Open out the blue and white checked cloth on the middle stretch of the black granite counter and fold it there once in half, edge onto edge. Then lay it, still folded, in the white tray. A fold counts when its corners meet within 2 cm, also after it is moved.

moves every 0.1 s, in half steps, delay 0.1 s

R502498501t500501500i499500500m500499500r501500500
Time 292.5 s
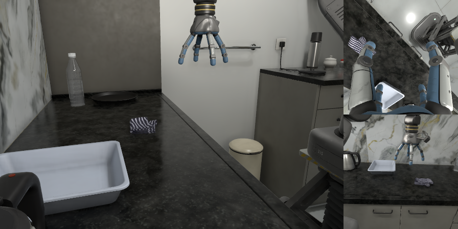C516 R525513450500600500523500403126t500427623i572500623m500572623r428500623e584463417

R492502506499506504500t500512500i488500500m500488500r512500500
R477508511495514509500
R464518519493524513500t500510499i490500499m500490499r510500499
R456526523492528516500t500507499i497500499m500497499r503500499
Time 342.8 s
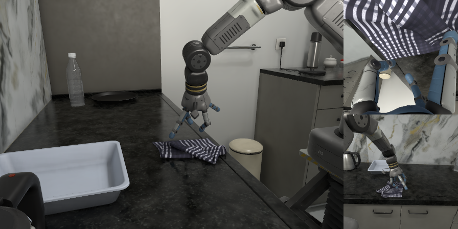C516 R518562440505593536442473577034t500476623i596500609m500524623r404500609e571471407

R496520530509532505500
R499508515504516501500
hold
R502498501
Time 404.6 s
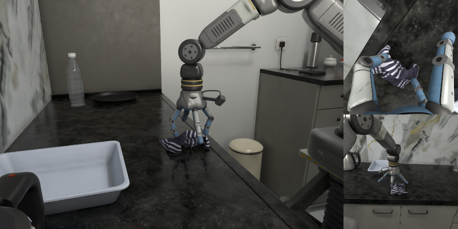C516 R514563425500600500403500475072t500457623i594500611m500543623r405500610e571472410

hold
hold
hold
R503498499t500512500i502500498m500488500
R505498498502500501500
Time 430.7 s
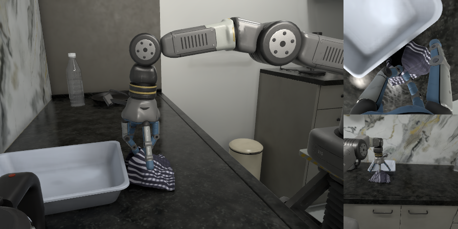C516 R478559387486599499591513539002t500496623i578500621m500512623r419500620e554500392

R457492489498500525500i499500500
R473496493498500516500
R491498497
Ri498500501
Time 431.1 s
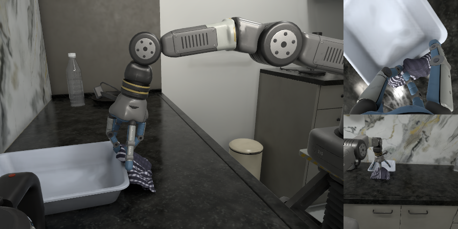C516 R469557385471596498588528539002t500496624i577500621m500512622r419500620e554501391

hold
hold
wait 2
R503498503
hold
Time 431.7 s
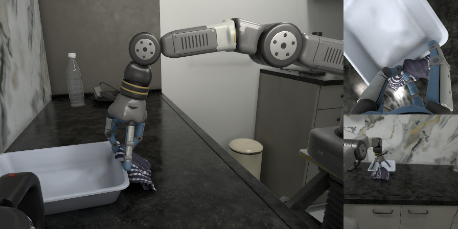C516 R469557384470595498588528539002t500496624i575500622m500512622r419500620e554501391

hold
hold
R487500495499500510500
R469502491497500520500
R459502490498500525500
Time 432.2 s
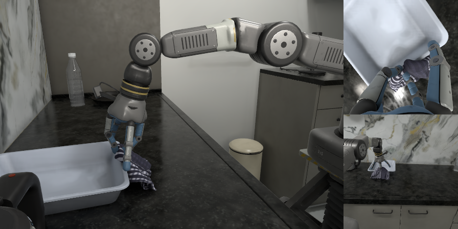C516 R468557384467595497587531539002t500496624i575500622m500511622r419500620e554501391

R459506490498500525500
R459510490498498525500
R461512491498498525500
R463514491498498525500
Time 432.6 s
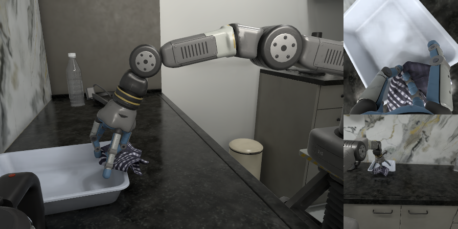C516 R458559382451587496580546539001t500496624i575500622m500511622r419500620e554503390

R463516491498498525500
R463516491497498527500
R465516492496500528500
R468514493496500528500
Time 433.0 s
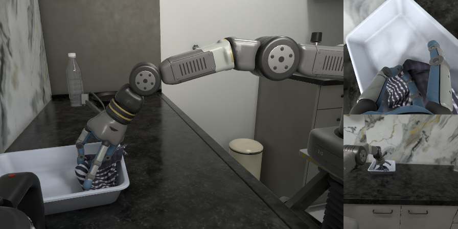C516 R449562380436577494569561539001t500496624i575500622m500511622r419500620e553508390

R469512491496500528500
R473512493496500528500
R477510494495500528500
R488504498496500518500
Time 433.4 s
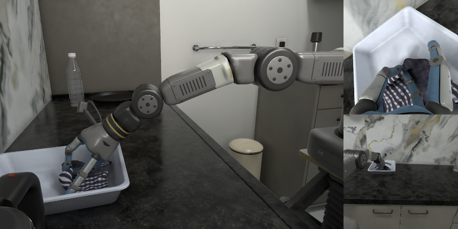C516 R442565378422562492555575537001t500496624i575500622m500511622r419500620e553514389

hold
hold
R502496501
hold
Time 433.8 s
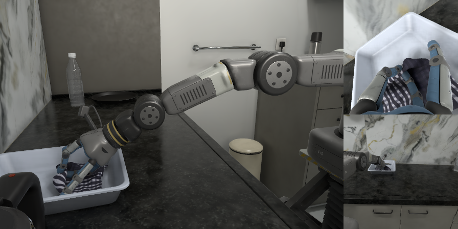C516 R440566377417555491549579536001t500496624i575500622m500510622r419500620e552515389

hold
R499496502t500506495i505500497m500492495
R497492503502498501500t500492498i514500492m500504499r492500494
R497490501501498503500t500482499i514500492m500512501r487500491
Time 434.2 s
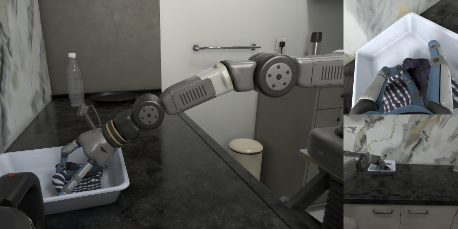C516 R439566377417555491549579536002t500495624i577500621m500510621r419500620e552517389

R497488501499500504500t500481500i511500493m500515502r487500491
R498486499498500506500i510500492
R497486501500500506500t500495500m500505501r496500497
R497486501r496500496
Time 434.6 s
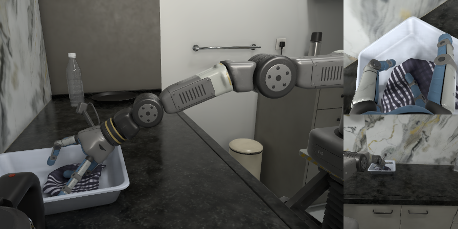C516 R438563377415552490546581536034t500476623i592500612m500523623r407500612e552517389

R498490499499500504500t500501500
hold
R502494501r497500497
hold
